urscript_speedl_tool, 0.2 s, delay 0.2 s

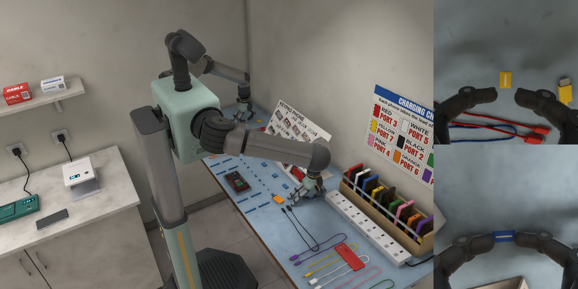R 326 1217 1175, -2 100 0, -98 -1 -18, 19, tips 0 -21 128, 23 99 132, 0 16 130, -23 99 132. L 67 1188 1858, 1 100 2, 91 -2 41, 17, tips 0 18 129, 23 -102 129, 0 -16 130, -23 -103 129. Base. Camera 2066, -6 59 81, 99 10 0

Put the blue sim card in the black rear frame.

speedl(in_tool([0.000, -0.002, -0.042, 0.00, 0.00, 0.00]), a=5) # right
rq_move(247) # right
set_thumb([0.000, 0.000, 0.000]) # right
set_index([0.000, -0.009, 0.006]) # right
set_middle([0.000, 0.000, 0.000]) # right
set_ring([0.000, -0.010, 0.006]) # right
speedl(in_tool([0.000, 0.000, 0.000, 0.00, 0.00, 0.00]), a=5) # left
rq_move(220) # left
set_thumb([0.000, 0.000, 0.000]) # left
set_index([0.000, 0.000, 0.000]) # left
set_middle([0.000, 0.000, 0.000]) # left
set_ring([0.000, 0.000, 0.000]) # left
set_base([0.000, 0.000, 0.00])
